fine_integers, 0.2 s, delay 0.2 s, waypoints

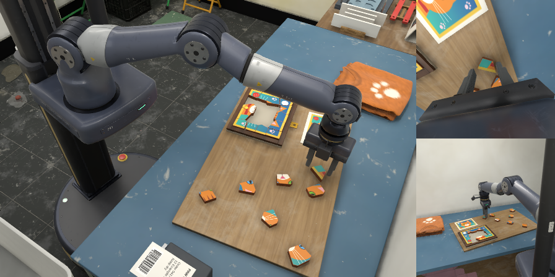R 689 262 46, 0 0 -100, 99 16 0, 48. Base. Camera 844 -360 798, -44 49 -75, 75 67 0
68949,26174,4566,20370,23899,19,4803,0,0,0

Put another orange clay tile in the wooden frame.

69055,26267,3747,20261,24018,62,4803,5,-16,0
